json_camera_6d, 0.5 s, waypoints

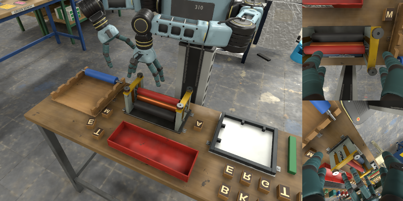R -127 -195 865, 48 73 49, 80 -59 10, 112, tips 19 -66 131, 19 66 131, -19 66 131, -19 -66 131. L -22 -96 804, 1 74 67, -89 -30 35, 112, tips 19 66 131, 19 -66 131, -19 -66 131, -19 66 131. Base. Camera 1469, -1 -74 -67
{"right": {"position": [-0.127, -0.195, 0.865], "rotation": [-0.362, -0.340, 0.868, 0.799, -0.593, 0.100], "gripper": 0.112, "thumb": [0.019, -0.066, 0.131], "index": [0.019, 0.066, 0.131], "middle": [-0.019, 0.066, 0.131], "ring": [-0.019, -0.066, 0.131]}, "left": {"position": [-0.022, -0.096, 0.804], "rotation": [-0.463, 0.602, -0.651, -0.886, -0.304, 0.350], "gripper": 0.112, "thumb": [0.019, 0.066, 0.131], "index": [0.019, -0.066, 0.131], "middle": [-0.019, -0.066, 0.131], "ring": [-0.019, 0.066, 0.131]}, "base": [0.000, 0.000, 0.000]}

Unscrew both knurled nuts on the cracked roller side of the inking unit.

{"right": {"position": [-0.089, -0.217, 0.814], "rotation": [-0.751, -0.364, 0.550, 0.648, -0.569, 0.507], "gripper": 0.112, "thumb": [0.019, -0.066, 0.131], "index": [0.019, 0.066, 0.131], "middle": [-0.019, 0.066, 0.131], "ring": [-0.019, -0.066, 0.131]}, "left": {"position": [-0.022, -0.096, 0.804], "rotation": [-0.463, 0.601, -0.652, -0.886, -0.305, 0.349], "gripper": 0.112, "thumb": [0.019, 0.066, 0.131], "index": [0.019, -0.066, 0.131], "middle": [-0.019, -0.066, 0.131], "ring": [-0.019, 0.066, 0.131]}, "base": [0.000, 0.000, 0.000]}
